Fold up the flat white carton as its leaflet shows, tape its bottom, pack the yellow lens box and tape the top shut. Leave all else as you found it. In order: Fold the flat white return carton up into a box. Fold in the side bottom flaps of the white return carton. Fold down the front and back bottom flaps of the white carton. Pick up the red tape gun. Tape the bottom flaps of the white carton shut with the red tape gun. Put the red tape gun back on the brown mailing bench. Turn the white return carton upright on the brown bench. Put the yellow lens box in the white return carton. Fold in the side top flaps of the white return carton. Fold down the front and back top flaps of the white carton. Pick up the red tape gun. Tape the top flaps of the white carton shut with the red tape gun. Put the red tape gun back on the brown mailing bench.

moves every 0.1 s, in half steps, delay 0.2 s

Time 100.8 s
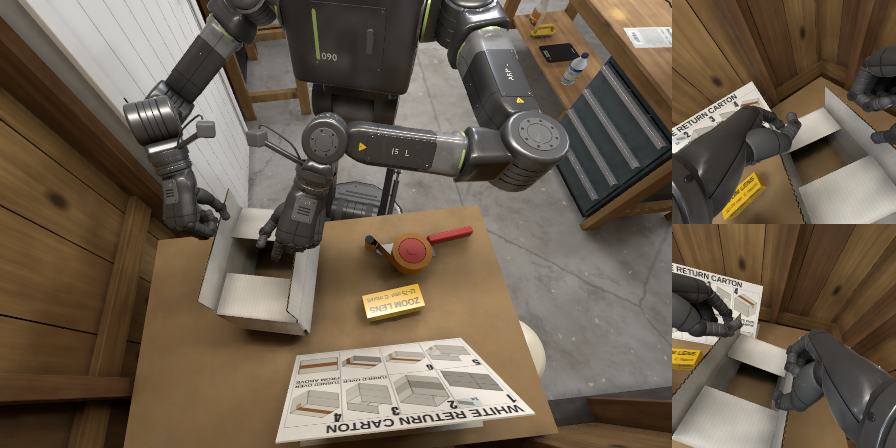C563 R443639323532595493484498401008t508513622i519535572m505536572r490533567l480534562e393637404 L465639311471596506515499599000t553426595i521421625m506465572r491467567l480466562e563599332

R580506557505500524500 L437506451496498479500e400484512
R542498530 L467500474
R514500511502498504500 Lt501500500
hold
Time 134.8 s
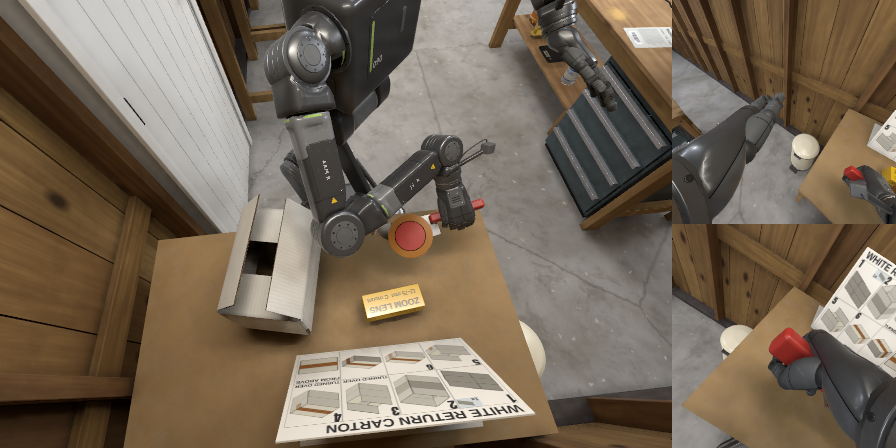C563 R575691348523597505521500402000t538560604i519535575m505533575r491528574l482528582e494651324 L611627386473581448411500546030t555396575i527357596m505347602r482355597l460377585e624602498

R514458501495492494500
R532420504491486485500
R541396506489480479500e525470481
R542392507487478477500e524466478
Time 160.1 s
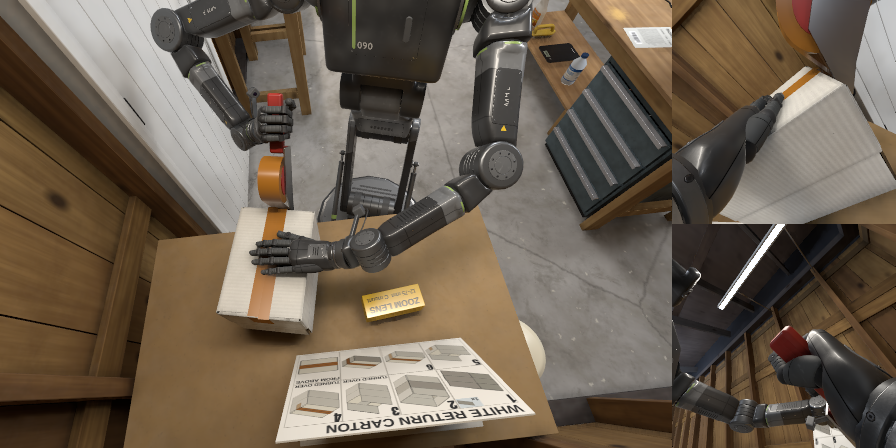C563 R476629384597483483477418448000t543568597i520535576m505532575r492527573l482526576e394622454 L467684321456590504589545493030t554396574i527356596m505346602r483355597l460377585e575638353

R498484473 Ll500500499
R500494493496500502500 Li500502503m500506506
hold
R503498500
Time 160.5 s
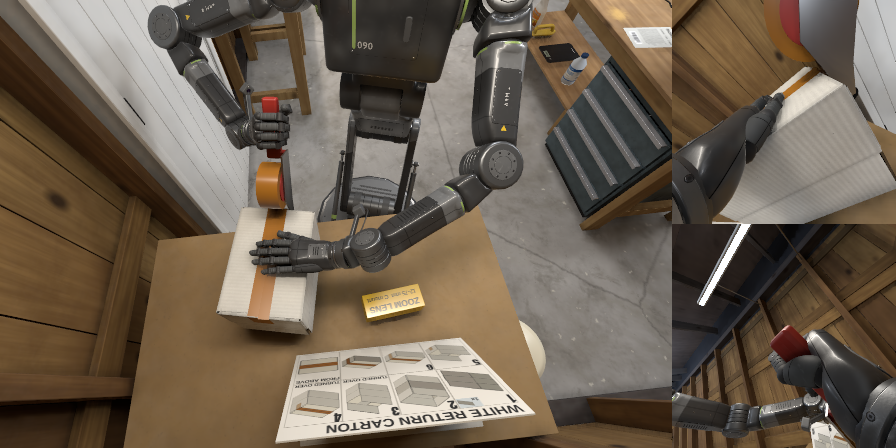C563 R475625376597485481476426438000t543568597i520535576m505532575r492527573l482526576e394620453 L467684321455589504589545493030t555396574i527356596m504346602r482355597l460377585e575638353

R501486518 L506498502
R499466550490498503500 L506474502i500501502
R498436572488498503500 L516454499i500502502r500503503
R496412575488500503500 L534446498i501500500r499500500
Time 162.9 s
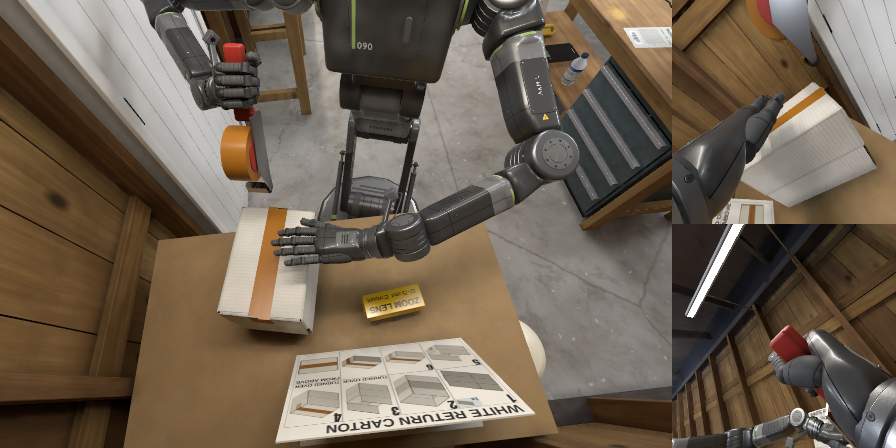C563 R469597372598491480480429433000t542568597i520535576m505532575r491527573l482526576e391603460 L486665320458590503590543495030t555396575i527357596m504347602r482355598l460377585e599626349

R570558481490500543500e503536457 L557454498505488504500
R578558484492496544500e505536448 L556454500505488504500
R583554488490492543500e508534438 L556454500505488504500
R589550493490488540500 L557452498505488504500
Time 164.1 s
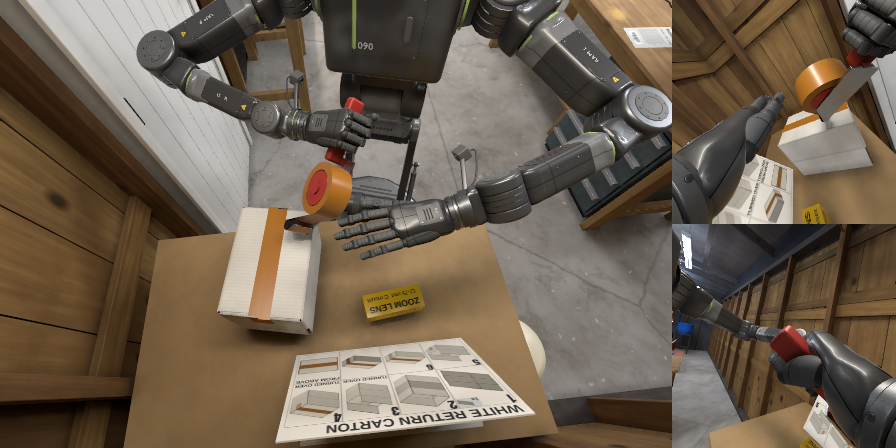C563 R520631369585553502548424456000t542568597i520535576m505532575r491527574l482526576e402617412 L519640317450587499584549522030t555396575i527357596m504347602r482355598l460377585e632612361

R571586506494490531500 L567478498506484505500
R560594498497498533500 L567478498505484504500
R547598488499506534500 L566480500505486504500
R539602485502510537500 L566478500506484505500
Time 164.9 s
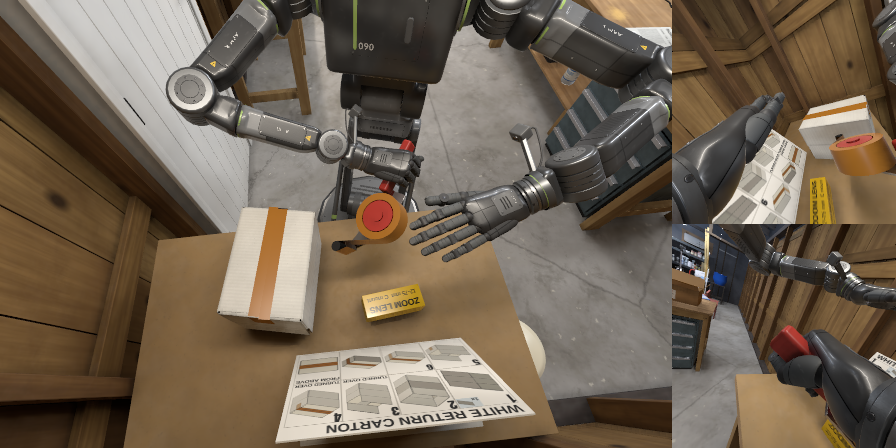C563 R544669368557582508576452457000t542568597i520535576m505532575r491527574l482526576e427616384 L546632316445583494573552543030t555396575i527357596m504347602r482355598l460377585e650607380

R522598471506520538500 L564478499505484504500
R521592473506518538500 L560478501506484505500
R513558483503512525500 L539486502
R503520492
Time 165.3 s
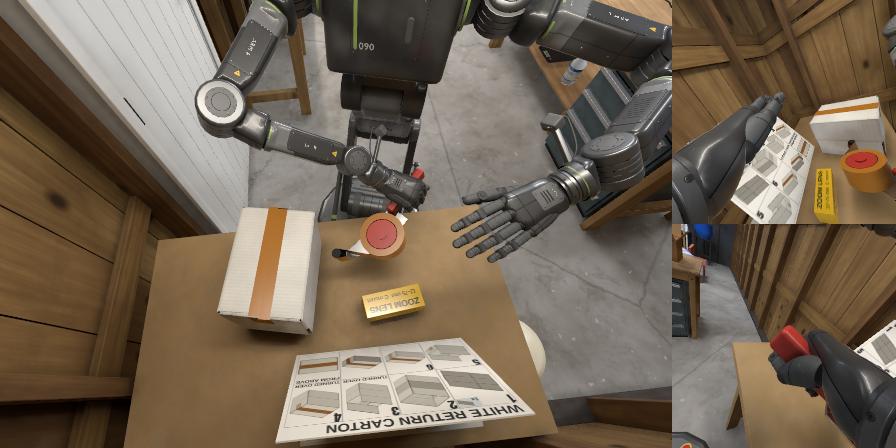C563 R548690362537592509580474446000t542568597i520535576m505532575r491527574l482526577e443616375 L559629315443582491567552553030t555396575i527357596m504347602r482355598l460377585e655602389

hold
hold
R498494503495500504500
hold
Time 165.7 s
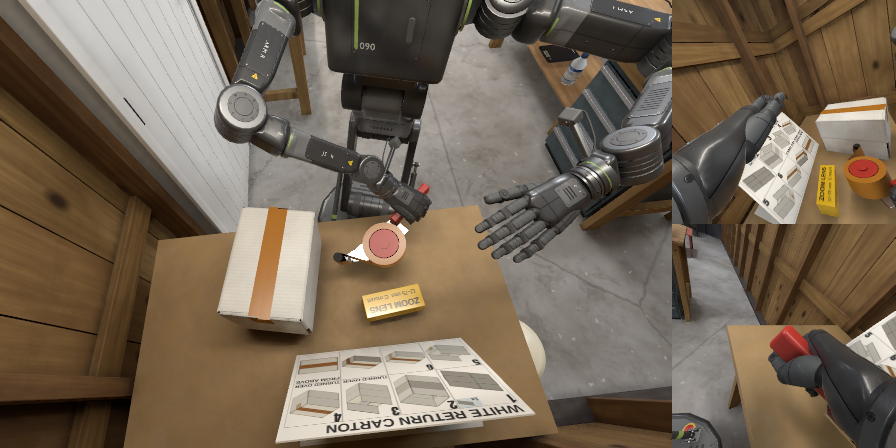C563 R549696360531595510579480442000t542568597i520535576m505532575r491528574l482526577e446616374 L563628314442581491565552555030t555396575i527357596m504347602r482355598l460377585e656601391

hold
hold
hold
hold
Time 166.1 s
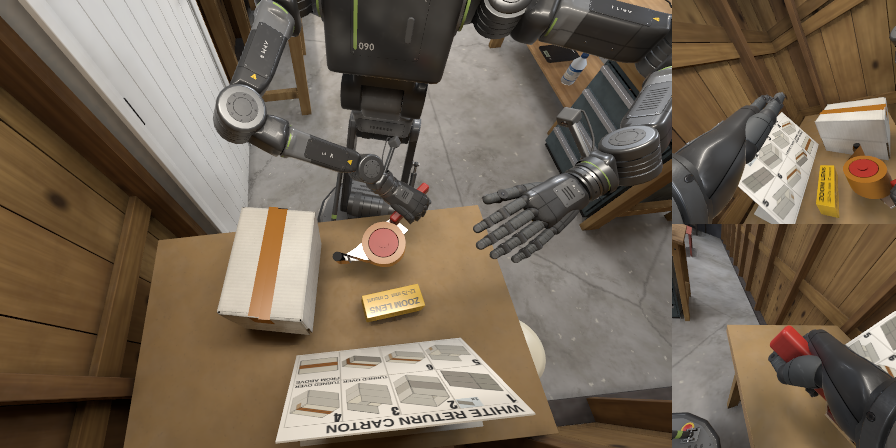C563 R549695360530595509579480442000t542568597i520535576m505532575r491528574l482526577e446616374 L563628315442581491565552555030t555396575i527357596m504347602r482355598l460377585e656601391

R493494502 L495496504
L494496505
hold
R498496503
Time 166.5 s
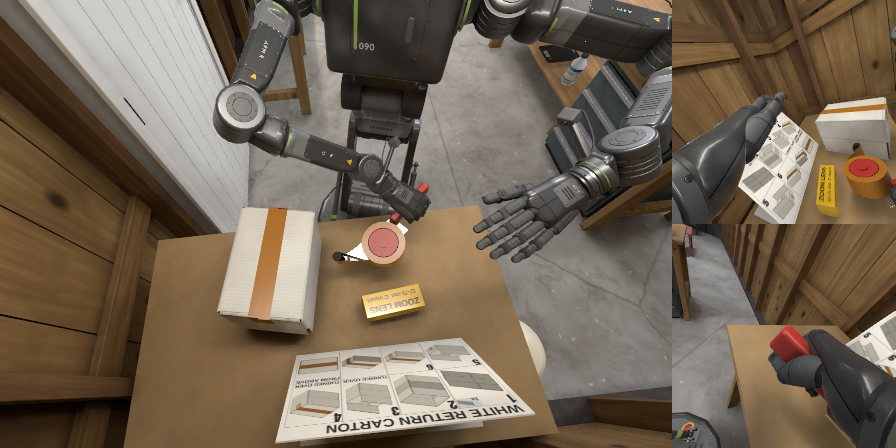C563 R548695360530595509579480442000t542568597i520535576m505532575r491528574l482526577e446616374 L562627315442581491565552555030t555396575i527357596m504347602r482355598l460377585e656601390

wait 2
R499522502496502505500
R499550502496504505500
R499568504496504505500e513560515
R499564502495504504500e512554517
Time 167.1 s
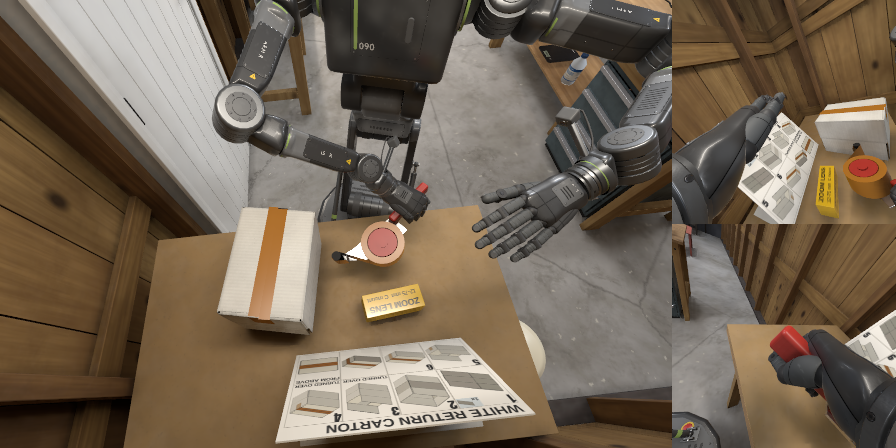C563 R548698360529595509579481442000t542568597i520535576m505532575r491528574l482526577e447620375 L562627315442581491565552555030t555396575i527357596m504347602r482355598l460377585e656601390

R499552502e513546515
R499540502e510534513
R499520502e508518506
Re504504501
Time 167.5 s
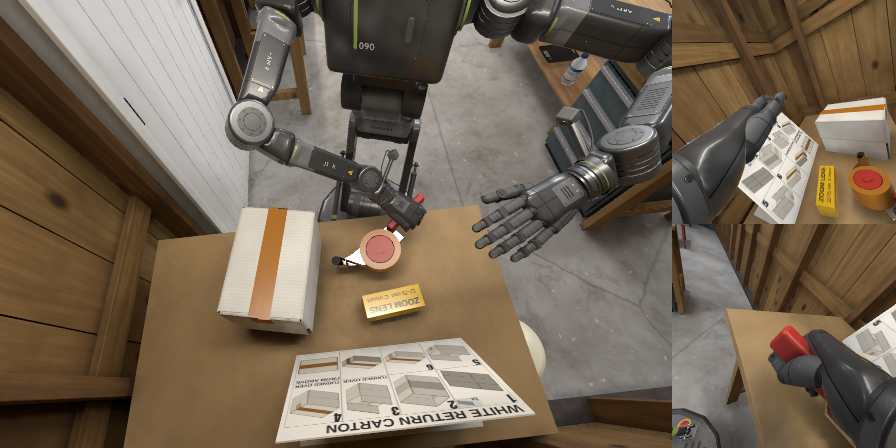C563 R548711360529595507578481440000t542568597i520535576m505532575r491528574l482526577e448630379 L562627315442581491565552555030t555396575i527357596m504347602r482355598l460377585e656601390

hold
hold
R499498502500500500500t500506496i500499498m500500498r500500497l501500500
Rt500499500i500499500m500500499r500499500l500499500
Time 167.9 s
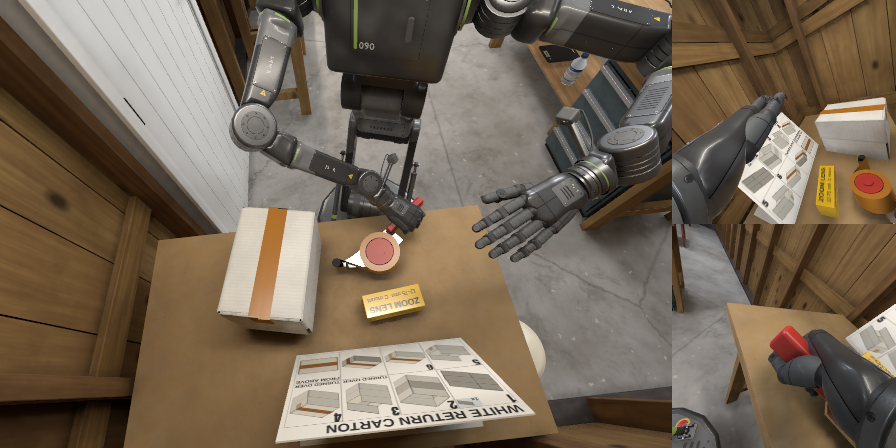C563 R548713360529595507578481440000t542568597i520535576m505532575r491528574l482526577e448631379 L562627315442581491565552555030t555396575i527357596m504347602r482355598l460377585e656601390

Ri500501500m500501500r500501500l500501500
Rt499500499i500501500m500501500r500502501l499501501
Rt499501499i500502500m500502500r499502501
Rt499498503i500501504m500503504r499503504l499503504
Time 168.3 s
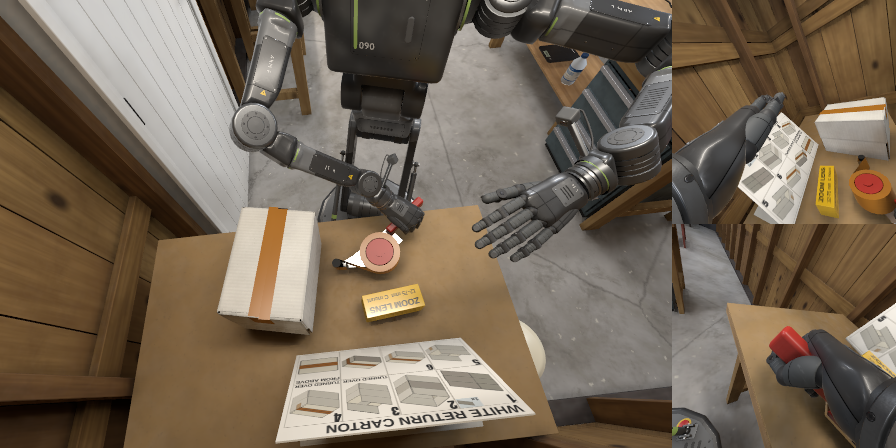C563 R548713360529595508578481440000t544564599i520536578m505533577r492528576l480527577e449631379 L562627315442581491565552555030t555396575i527357596m504347602r482355598l460377585e656601390

Rt490471520i502518534m500519531r497521530l495523524
Rt481451524i503540546m499541543r496554543l495536531
Rt470434517i501547538m499552539r496551537l494550526
Rt480456507i501538516m499533518r499532516l497542509
Rt488482501i499521503m499520506r500517503
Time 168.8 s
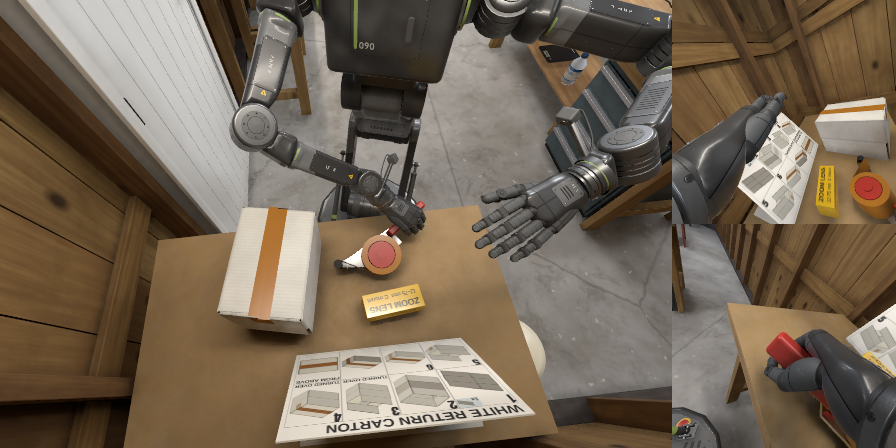C563 R549713360529595507578481441013t532531621i522560618m505558614r488560614l475553606e449631379 L562627315442581491565552555030t555396575i527357596m504347602r482355598l460377585e656601390

Rt497501500i499509501m500508502r501510501l500512498
Rt498504500m500507501r500510501
Rt497503500r500505500
Rm500502500l500502499
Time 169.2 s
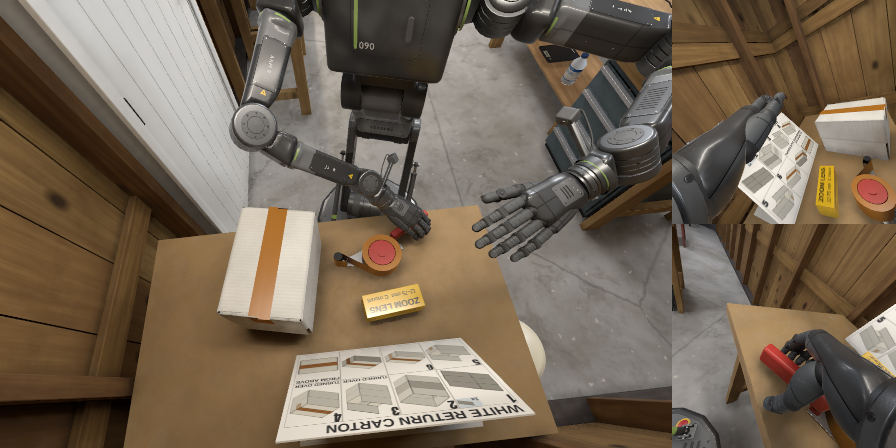C563 R548713360529595507578481440073t516501624i521590626m504588625r488588622l473588609e449631379 L562627315442581491565552555030t555396575i527357596m504347602r482355598l460377585e656601390

Rt498501500l500502499
Ri500501500l500502500
hold
Rt498501500
Rl500501500
hold
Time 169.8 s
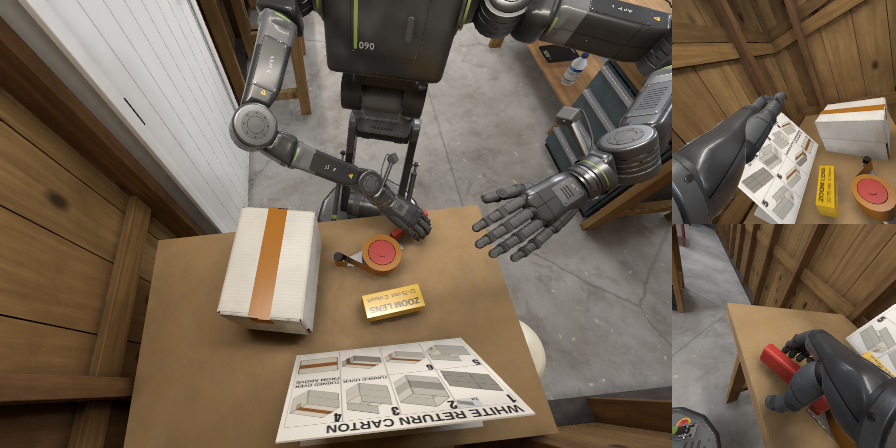C563 R548713360529595507578481440073t515503624i521591626m504590625r487591622l473591608e449631379 L562627315442581491565552555030t555396575i527357596m504347602r482355598l460377585e656601390

R499494502t498501500
R497466500l500501500
R499432502t500501500
R499410502t501500500e491424473
R498414503t502499500e494424475
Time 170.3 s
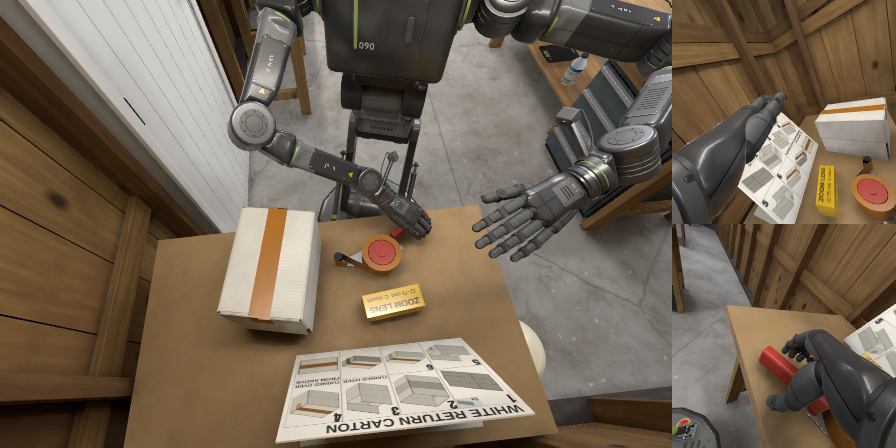C563 R548707360529595507578481440072t513504624i521591626m504590625r487591622l472592608e447626377 L562627315442581491565552555030t555396575i527357596m504347602r482355598l460377585e656601390

R498444503e499450484
R499476502e500476493
hold
hold
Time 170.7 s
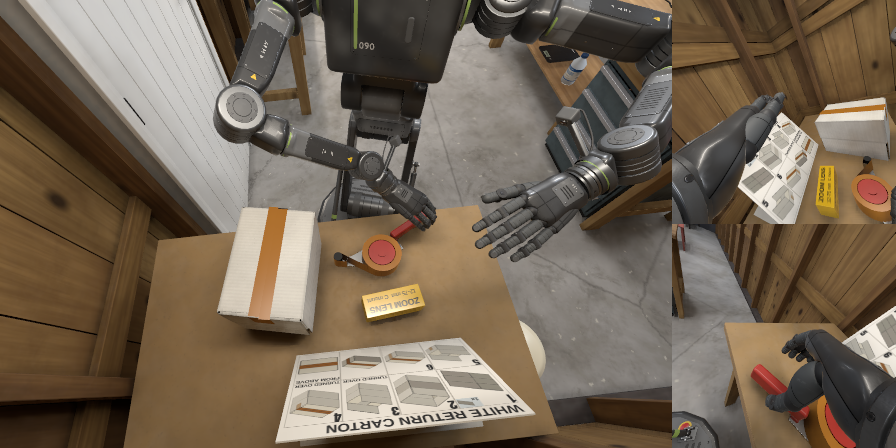C563 R548695360529595507578481440073t515503624i521591626m504591625r487591622l472593608e446616374 L562627315442581491565552555030t555396575i527357596m504347602r482355598l460377585e656601390

hold
Lt503502501i499501503m500501501
Lt519519511i496509511m499523517r501509508l500502502
Lt522547530i492523520m499570521r502545523l502520515
Lt501576544i490532523m501601490r506589507l511562515
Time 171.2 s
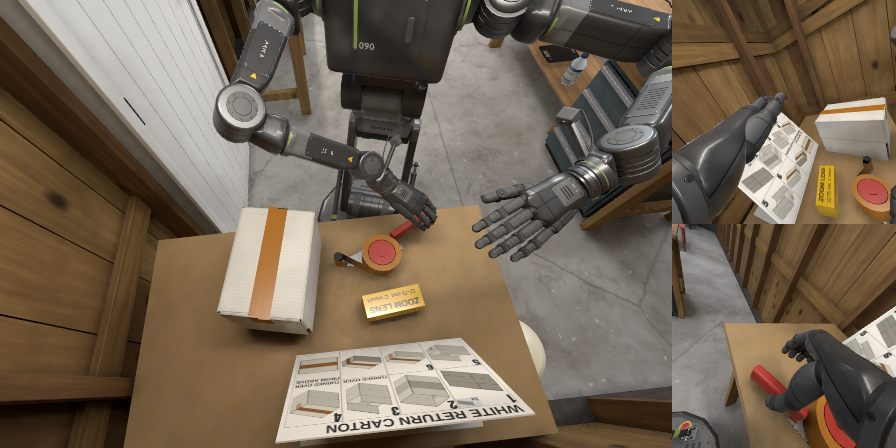C563 R548695360529595507578481440073t515503624i521591626m504591625r487591622l472593608e446616374 L562627315442581491565552555030t560400577i525358599m504351607r482357599l460377585e656601390

Lt457591541m503584460r507593464l517579486
Lt444574524i496518509m503542455r505560451l514561463
Lt455540507m501510476l510526463
Lt480521497m500502493r501502489l506503483
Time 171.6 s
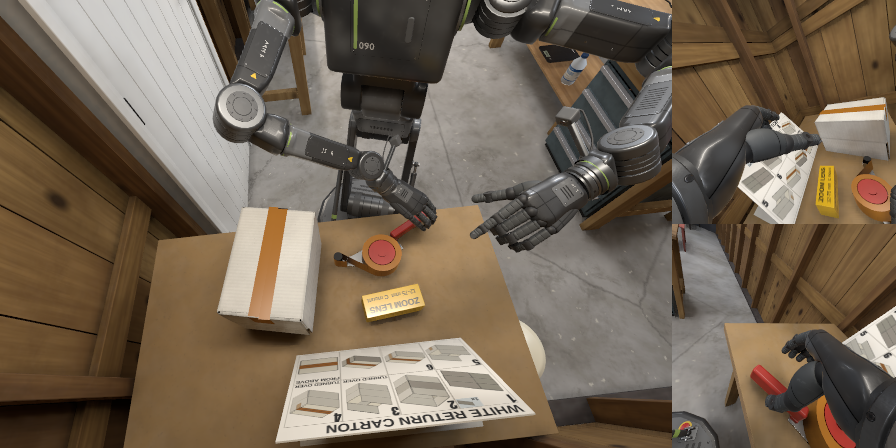C563 R548695360529595507578481441073t515503624i521591626m504591625r487591622l472593608e446616374 L562627315442581491565552555055t540492626i516390622m506455585r489459581l474458580e656601390

Lt489509497m500501495r500500494l502500494
Ri500501500m500499500 Lr500500495l501499496
Rt500496500i499504500m500489498r500493499l500498501
Rt500491500i497510499m500465482r501469490l502481503 Lt499500500l500500498
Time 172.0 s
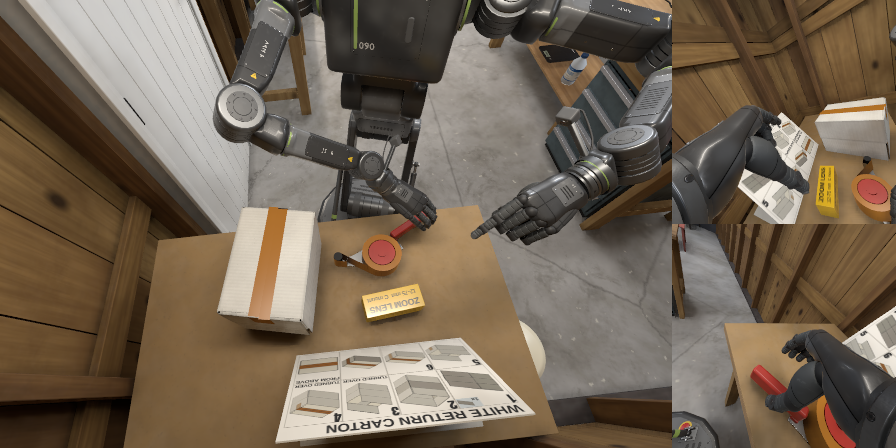C563 R548695360529595507578481441073t515503624i521591626m504590625r487591622l472593608e446616374 L562627315442581491565552555072t516512623i515394624m506457576r490460568l479461561e656601390

Rt500487499i495512498m501458463r502452467l506455491
Rt500489499i495510498m502467453r502459450l507447466
Rt500493499i497506499r502479459l504467451
Rr501496476l501490462
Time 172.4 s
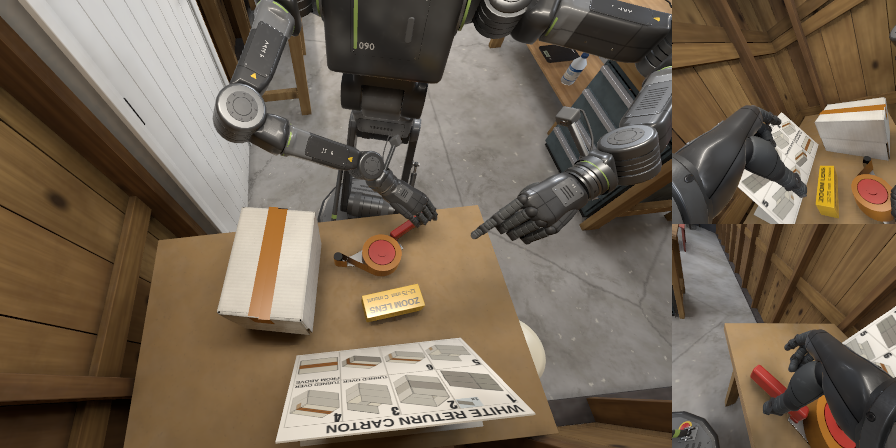C563 R548695360529595507578481440070t515491624i516603624m505547591r489544591l478549600e446616374 L562627315442581491565552555072t515512623i515394624m506457575r490460566l478461560e656601390

Rl500502485
Rr500501497l501500497
R479492504496494495500t500505501i500496501r500500498l500500497 L493498500503498502500t500492502i500505502
R443482509490484487500t500511501i500491501 L484498498511496506500t500486502i500511502
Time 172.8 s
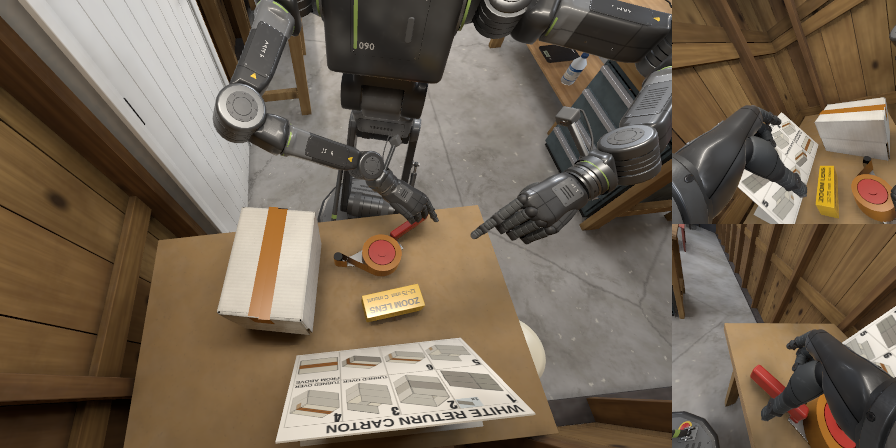C563 R548695360529595507578481440071t515488623i515604624m506544575r490540567l479539563e446616374 L562627315442581491565552555072t516512623i515394624m506457575r490460566l479461560e656601390

R409472513483480479500t500512501i500488501 L477498497518494509500t500485501i500511501
R393466514481482473500t500513500i500491499 L472498496521492511500i500512500
R396460514483490469500t500512500i500491499 L472500494520490510500i500510500
R401454510484500468500t500513500i500489500 L475502493520488507500i500512500e490498480
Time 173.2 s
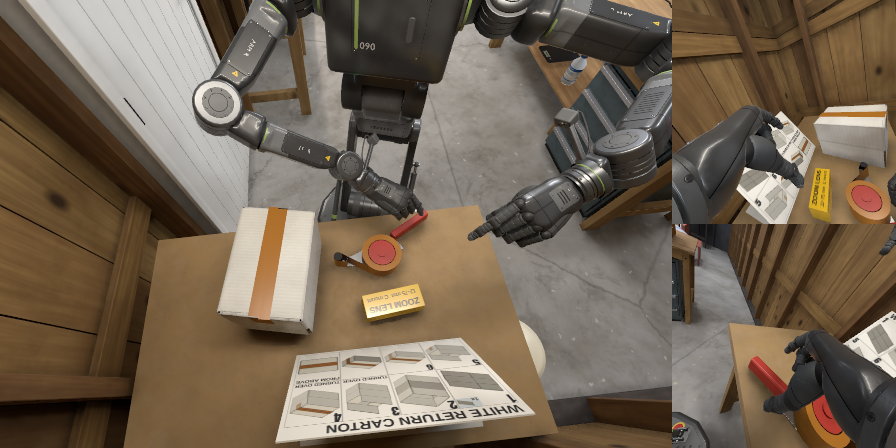C563 R534691362540592502581466452052t515501624i515592626m506544575r490540566l478539560e427619385 L559627314438578497560550563051t515498626i515407625m506457575r490460566l479461560e654603388

R411450507487512467500t500510500i500490500m500500499r500500499l501501499 L476504492519488505500t500500498i500505500
R421450505492520468500t500502500i500498500r500501500l501500500 L475504491519486505500t500494500i500504500
R430450502493528470500t500501500i500497500r500501500 L472508491519486502500t500497500i500503500m500500499
R437452500494530472500t501513499i501485499m500500498r500500499l500500499 L469508494518484499500t500486500i501515499m500500497r500499498l500500498
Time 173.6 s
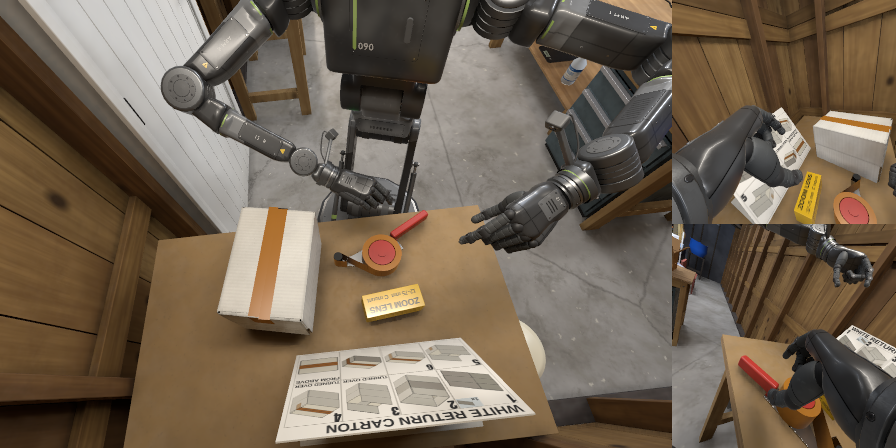C563 R517681363558581491569446452035t515513624i515581625m506544574r490540565l479539559e408628410 L554629312435576502552543574043t516495625i515417625m506457575r490460566l479461560e652603384

R442454496497534475500t500501500i500498500m500500501r500499500l500501500 L468508493517482498500t500499500i500502500m500499500r500499500l501500500
R448456493497536478500m500500501 L466508494518482496500t500497500
R453458489499536479500r500500501l500500501 L466510494516482495500m500500501r500500501l500500501
R454458487499538479500 L466512494515482494500t499499500
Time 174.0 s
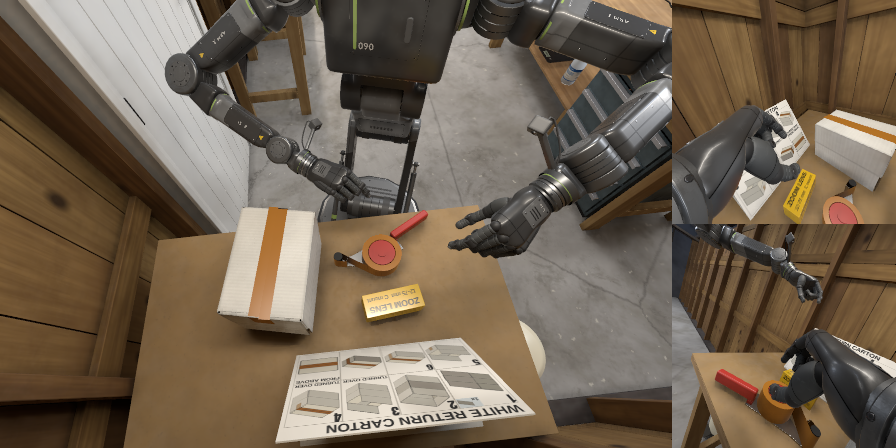C563 R506671362567570475547434441029t515516624i515577625m506544574r490540566l479539559e403637433 L547631311435576505544532584034t516488625i515423626m506456574r490459566l479461559e650602379

R454456485497538480500 L465514496513480493500
R455458483498538483500 L464516498512480491500
R455458480499538484500 L464518500510478490500
R451458478501540483500 L463520502509478489500
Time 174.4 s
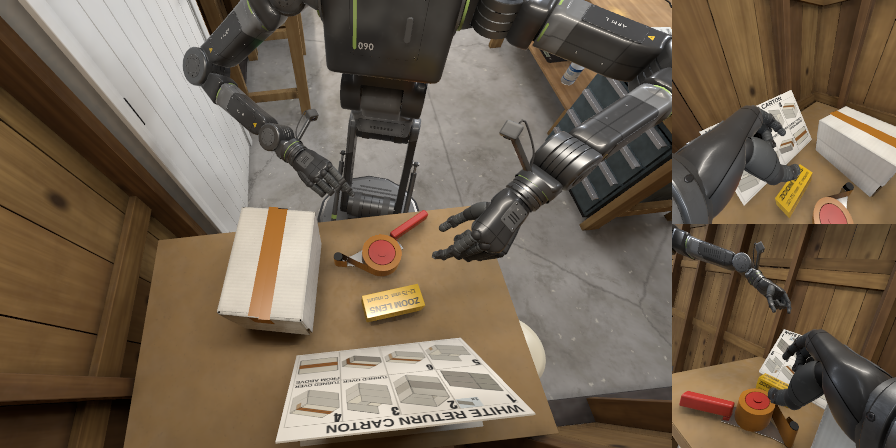C563 R497663358567561458523429433034t515513624i515580625m506544574r490540566l479539560e407646451 L541634310438579504534522591034t515487625i515420626m506457574r490460566l478461560e645602373

R448456475499540484500 L461522505506478489500
R445456473498540486500 L460526507506478489500
R438454465500542487500 L457532513503478490500
R429452458500542487500e543534510 L455538519499478492500e457526464
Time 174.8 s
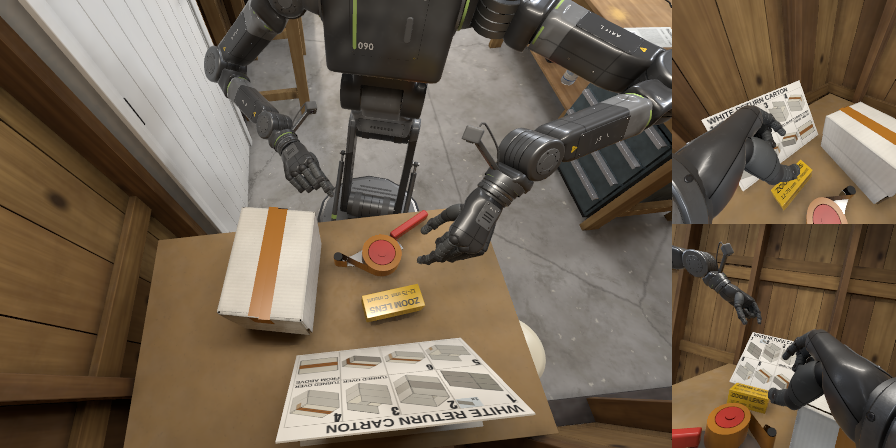C563 R487654353559555441498428431034t515513624i515580625m506544574r490540566l479539560e416654462 L534639311444583499522515596034t515487625i515420626m506457574r490460566l478461560e639605366

R419448451499540489500e529524492 L455544529494478495500e458534470
R413450446499536492500e514514475 L459548534490482500500
R411454442499530494500e500506464 L467550540485488506500
R411458442501526496500 L473548545483494512500
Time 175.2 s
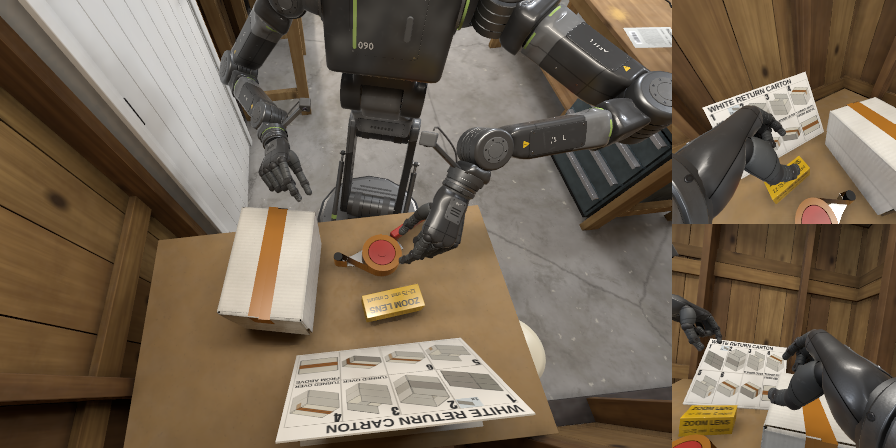C563 R471645343546551427475429435034t515513624i515580625m506544574r490540566l479539560e421659462 L526647315448585489508518598034t515487625i515420626m506457574r490460566l478461560e631611360

R408460442500520497500 L480546545482498517500
R407466444500512500500 L487538543484502518500
R405470443500506503500 L494534538484506518500
R402470440500504503500 L496532538484508518500
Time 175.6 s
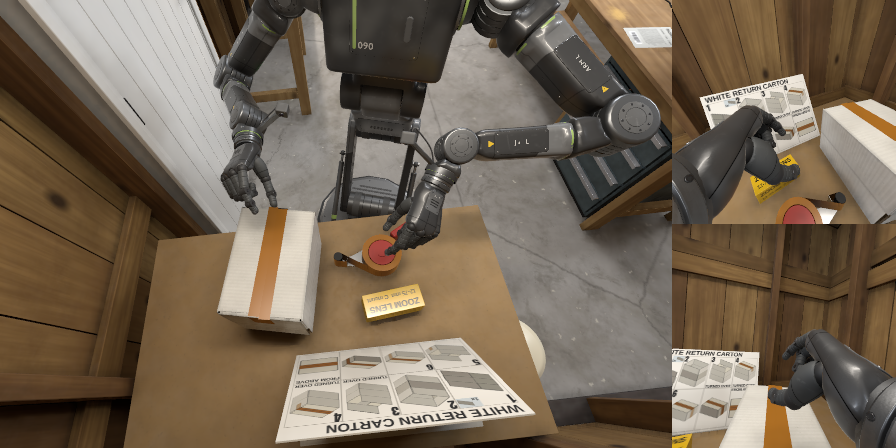C563 R453637332537550422465430438034t515513624i515580625m506544574r490540566l479539560e416655454 L521656323440577479504529596034t515487625i515420626m506457574r490460566l478461560e630623363

R421476452 L497526530488506516500
R458486476499502502500 L498512516
R491496495
L502498501
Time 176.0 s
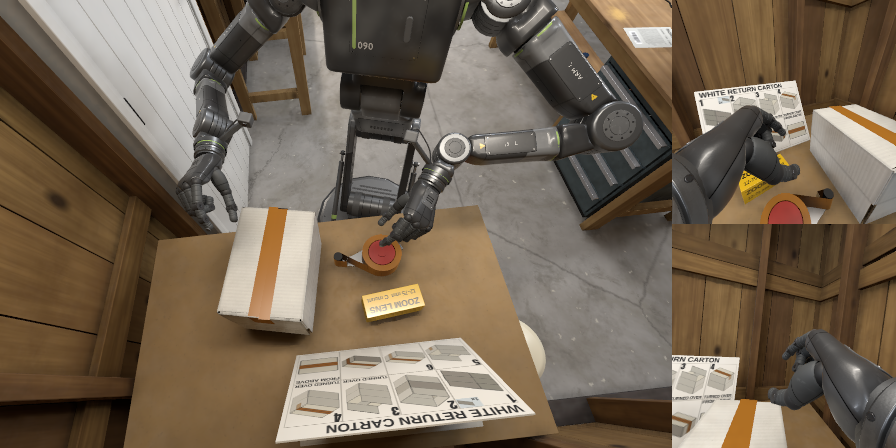C563 R438633322535551421465429439034t515513624i515580625m506544574r490540566l479539560e407646448 L520661329432569475504537593034t515487625i515420626m506457574r490460566l478461560e632630369

hold
R502498501
hold
R503498500 L503500500
R506500499 L505500496
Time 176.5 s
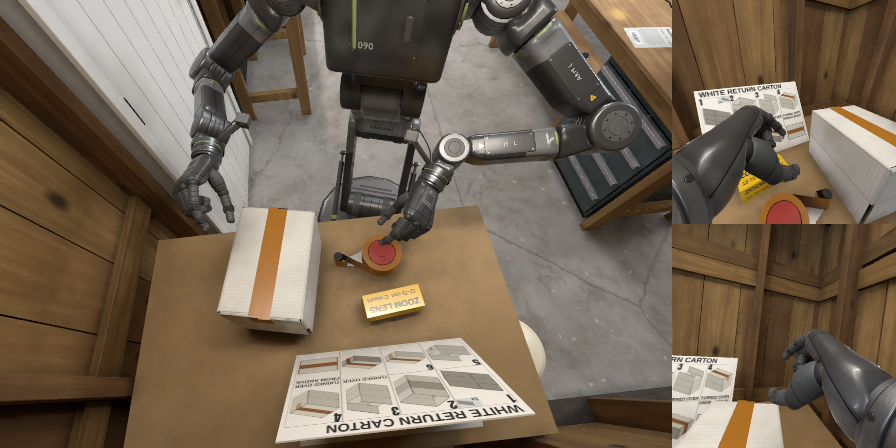C563 R438633323534551421465429439034t515513624i515580625m506544574r490540566l479539560e408646448 L520661329432569475504537593034t515487625i515420626m506457574r490460566l478461560e632630369

hold
hold
hold
hold
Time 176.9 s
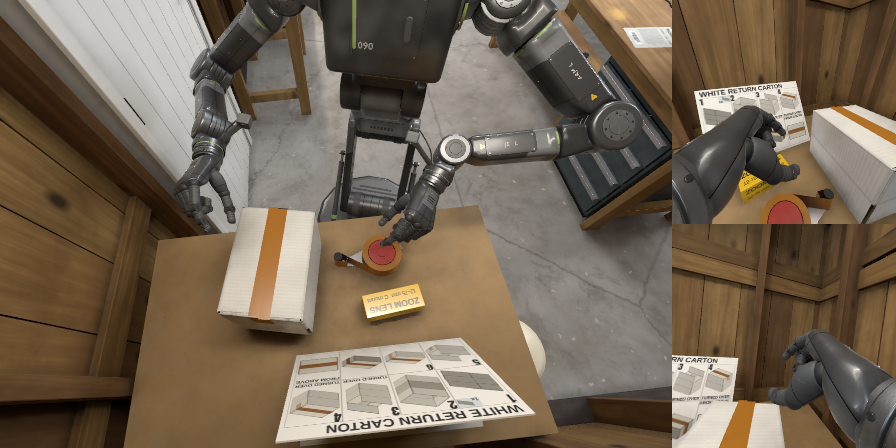C563 R438633322534551421465429439034t515513624i515580625m506544574r490540566l479539560e408647448 L520661328432569475504537593034t515487625i515420626m506457574r490460566l478461560e632630369

Re507508500
Re521524499
Re534538496
Re540544493
Re545546491
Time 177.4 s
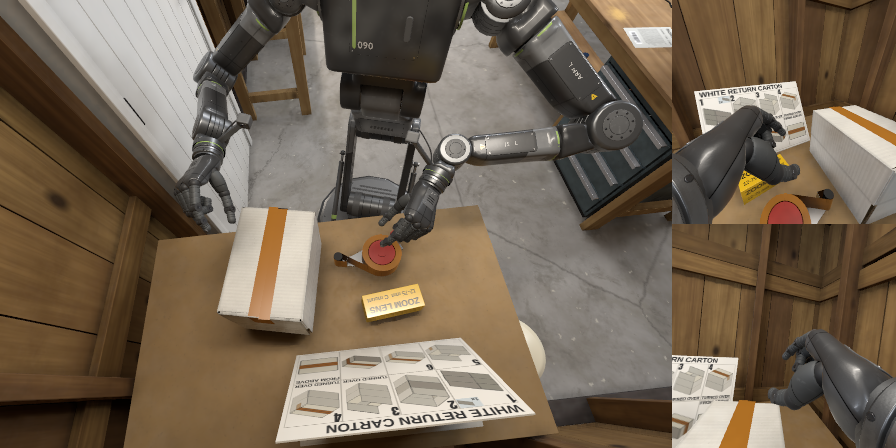C563 R438633322534551421465429439034t515513624i515580625m506544574r490540566l479539560e412651447 L520661328432569475504537593034t515487625i515420626m506457574r490460566l478461560e632630369

Re550546491
Re555546487
Re563546483
Re570548478
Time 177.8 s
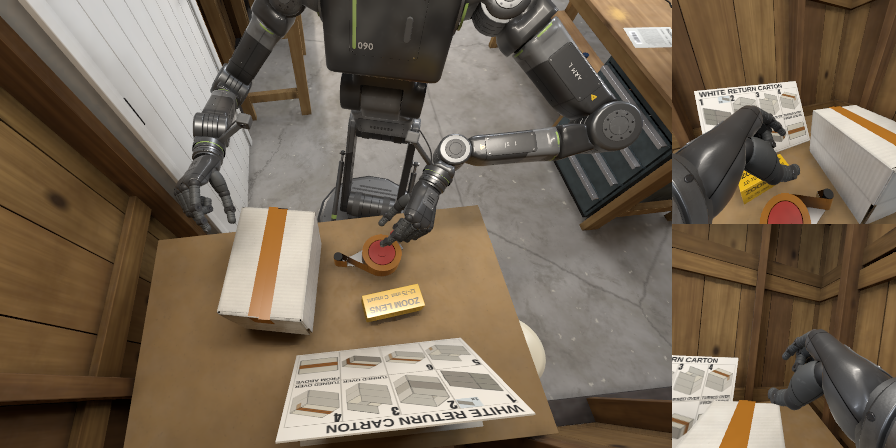C563 R438633322534551421465429439034t515513624i515580625m506544574r490540566l479539560e421660446 L520661328432569475504537593034t515487625i515420626m506457574r490460566l478461560e632630369

Re579546472
R500498500e584544466
Re590538461
Re566524470
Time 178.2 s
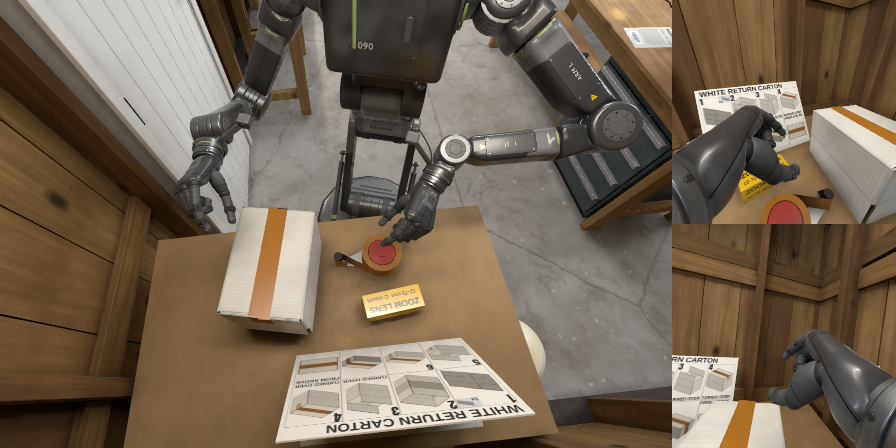C563 R438633322534551421465429439034t515513624i515580625m506544574r490540566l479539560e436669441 L520661328432569475504537593034t515487625i515420626m506457574r490460566l478461560e632630369

hold
hold
hold
B501499500
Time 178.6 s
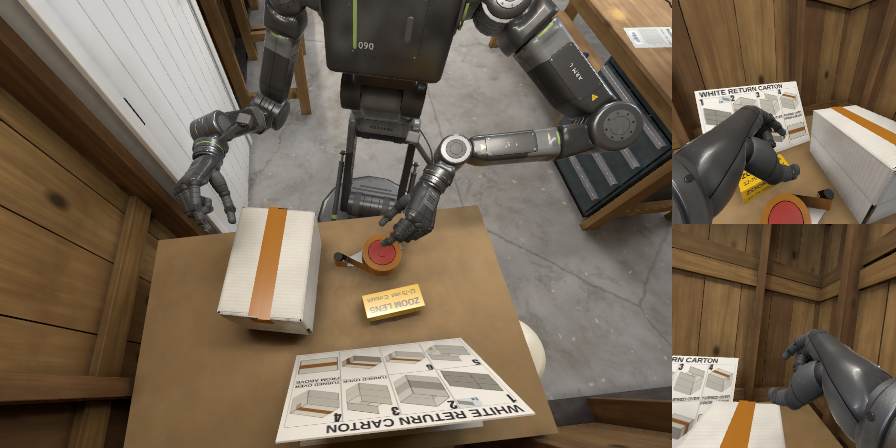C563 R438633322534551421465429439034t515513624i515580625m506544574r490540566l479539560e444672437 L521661328432569475504537593034t515487625i515420626m506457574r490460566l478461560e632630369

B508492500
B518481501
B527470501
R483508492 B531466501
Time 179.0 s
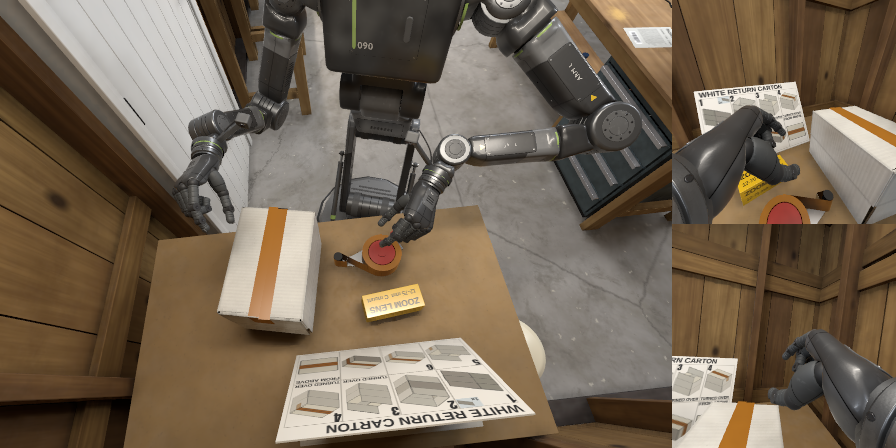C563 R436632321534551421465428439034t515513624i515580625m506544574r490540566l479539560e440672434 L518660327432569475503537593034t515487625i515420626m506457574r490460566l478461560e628630367

L488500496498500499500 B529469501
B520479501
hold
hold
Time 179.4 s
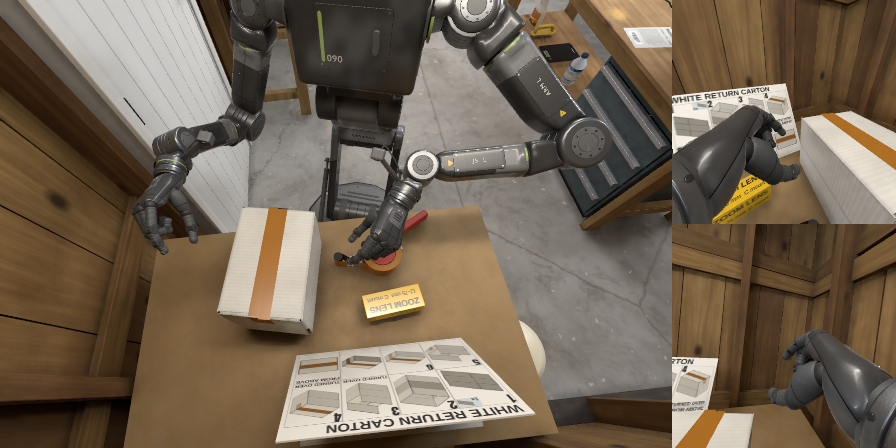C563 R417635310535551421464430439034t515513624i515580625m506544574r490540566l479539560e425672426 L500661317433570475504537593034t515487625i515420626m506457574r490460566l478461560e614630359

hold
L503498502
hold
hold
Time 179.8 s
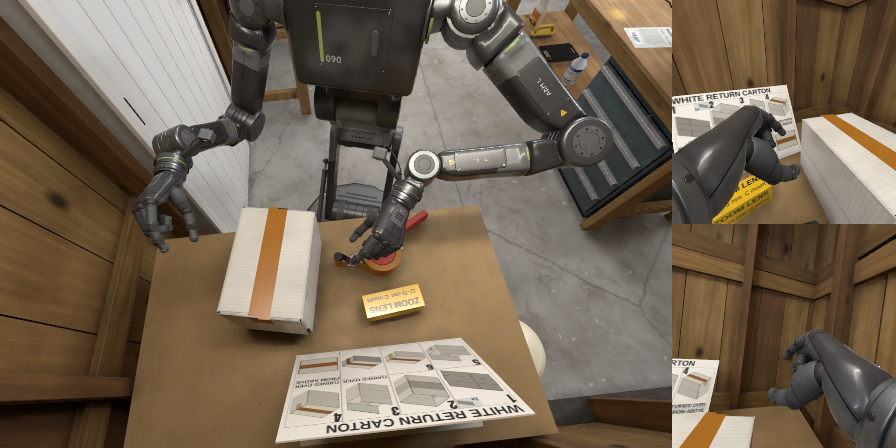C563 R422632312534551421465429439034t515513624i515580625m506544574r490540566l479539560e425672426 L504660319432568474503538592034t515487625i515420626m506457574r490460566l478461560e614630360

hold
hold
hold
hold
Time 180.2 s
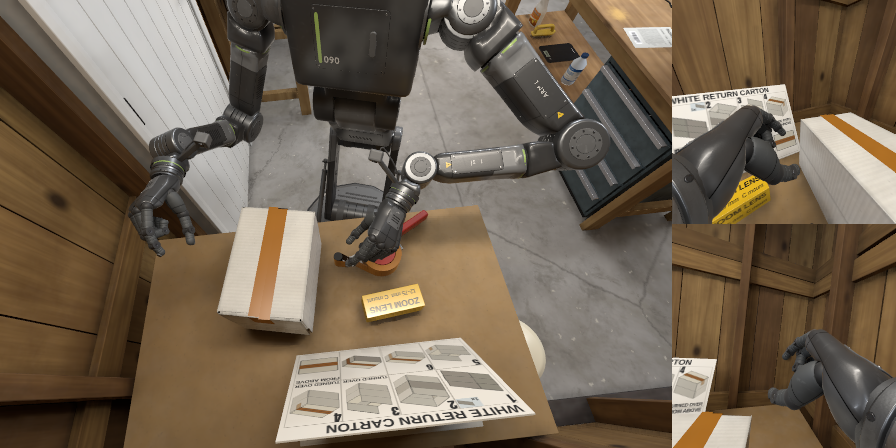C563 R419633311534551421465429439034t515513624i515580625m506544574r490540566l479539560e425672426 L502661317432569475504538593034t515487625i515420626m506457574r490460566l478461560e614630359

hold
R497524508499492502500 L491502498
R495548516498484506500 L484506498500502500500
R493566522497480508500 L480510497
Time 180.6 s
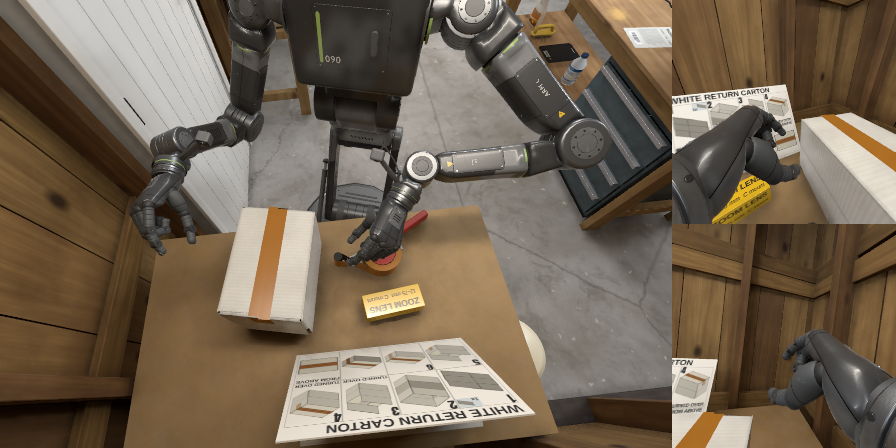C563 R420634312535551421466428439034t515513624i515580625m506544574r490540566l479539560e424671427 L502661317432569475503538593034t515487625i515420626m506457574r490460566l478461560e613630359

R492564524497480508500e441474561 L478510499500502500500
R495564524498482506500 L480510497500502500500
R496564522498482506500 L481508498
R497564520498480506500 L482508497500502500500
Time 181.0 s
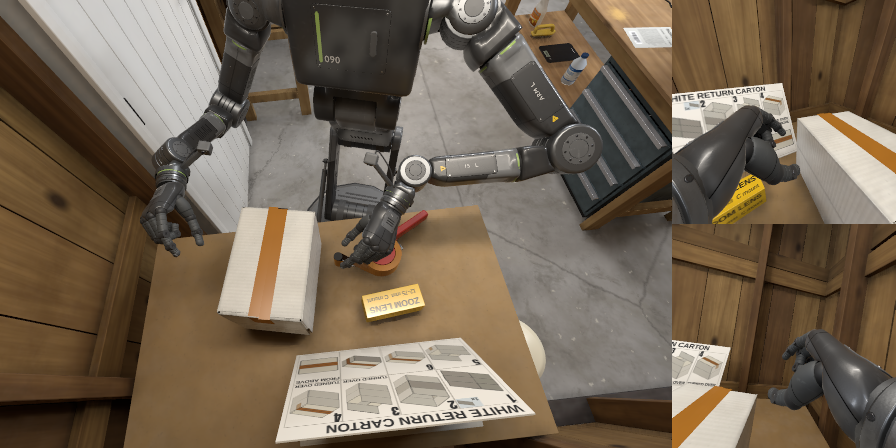C563 R419647316543552426478426436034t515513624i515580625m506544574r490540566l479539560e413667439 L498663317432569476505538593034t515487625i515420626m506457574r490460566l478461560e610633358

R494562521497480508500 L482508497500502500500
R497560520497480508500 L482510497
R500562520497480508500 L481512498500502500500
R510562513 L478530499
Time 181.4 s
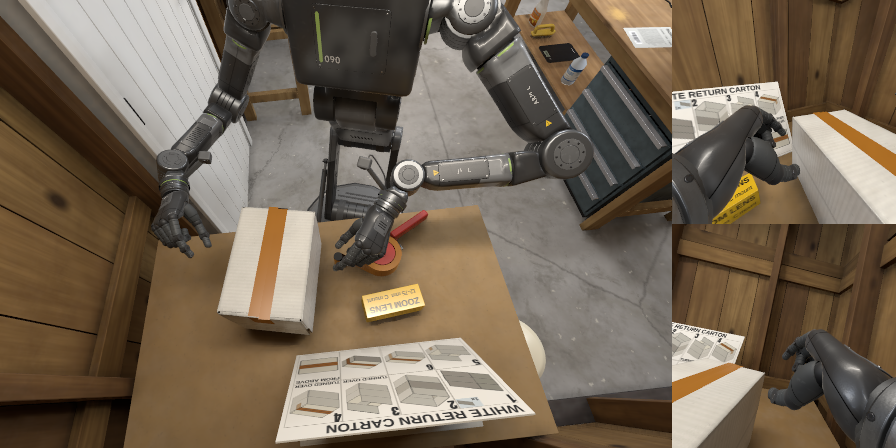C563 R418660321550552431490424435034t515513624i515580625m506544574r490540566l479539560e415668441 L494665316431569476506538593034t515487625i515420626m506457574r490460566l478461560e607635356

R519562505499494502500 L474548501e473528499
R528562499 L473562502e469534504
R530562498 L473562502e468536506
R528562499 L474562505e467538510
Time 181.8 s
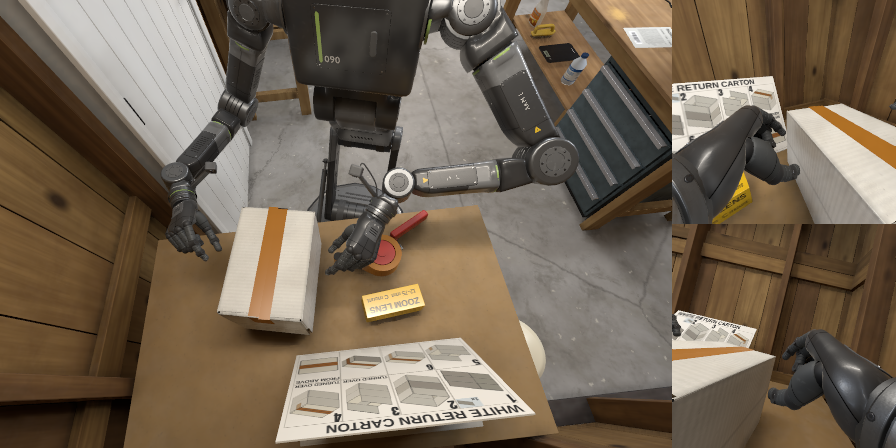C563 R421673322553552433495423436034t515513624i515580625m506544574r490540566l479539560e422671440 L489673316431569477507537592034t515487625i515420626m506457574r490460566l478461560e602640356

R528560499 L475556503
R527538501 L475536503
R524514498 L478514503
R521500499 L479500501
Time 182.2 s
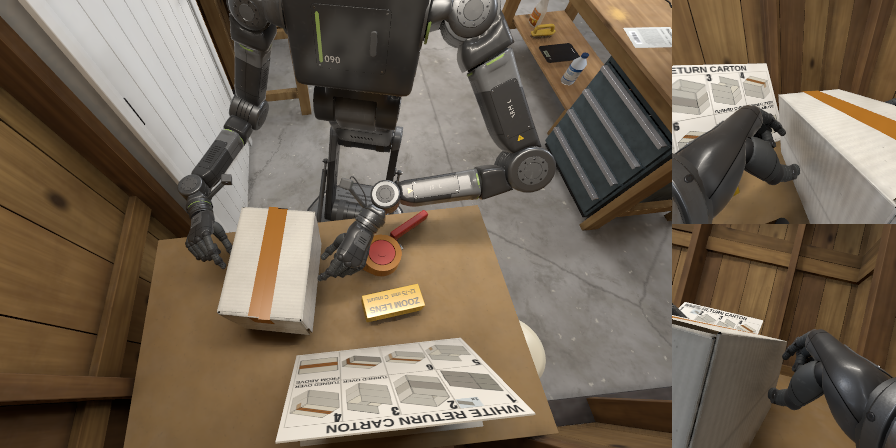C563 R427684322553552433495423436034t515513624i515580625m506544574r490540566l479539560e429674439 L483685317431569477507537593034t515487625i515420626m506457574r490460566l478461560e596647358

R521498499 L480498503
R516498499 L486498502
Lt502500500
hold
